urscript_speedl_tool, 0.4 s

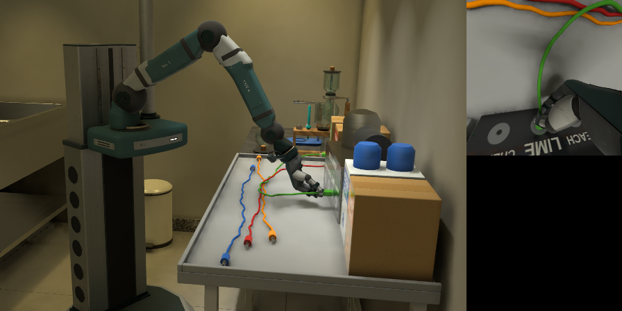R 280 487 1520, 76 33 -56, 1 86 52, 0, tips 18 36 124, 17 58 125, 6 44 67. Base. Camera 540, 0 24 97, 100 -2 0

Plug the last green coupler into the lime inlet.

speedl(in_tool([0.022, 0.005, -0.028, 0.00, 0.00, 0.00]), a=5)
rq_move(255)
set_thumb([0.002, 0.008, -0.004])
set_index([0.002, -0.007, -0.005])
set_middle([0.000, 0.001, -0.007])
set_base([0.001, 0.000, 0.002])
